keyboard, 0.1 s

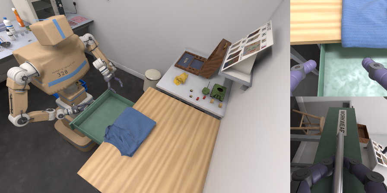R -383 1069 790, 87 4 49, 4 -100 2, 0, tips 0 -6 147, 0 5 146. L -130 854 812, 62 70 -36, -51 0 -86, 70, tips 0 44 146, 0 -43 147. Base. Camera 1795, 8 75 66, 99 -10 0

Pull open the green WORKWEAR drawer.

R> a4 w3 q1
